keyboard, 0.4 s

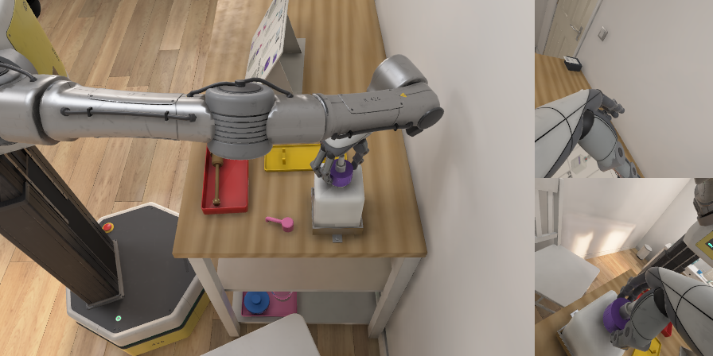R 105 739 546, 0 100 0, -95 0 -32, 50, tips 13 16 134, 29 82 135, 8 83 136, -11 47 60. L -101 478 1023, 73 34 -59, -56 -19 -81, 104, tips 9 10 133, 25 -112 135, 7 -113 135, -11 -113 131. Base. Camera 927, -6 81 58, 100 8 0

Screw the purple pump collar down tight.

R> r27 z19 thumb -1 -8 0 index -3 11 0 middle -1 9 0 ring 0 -1 6
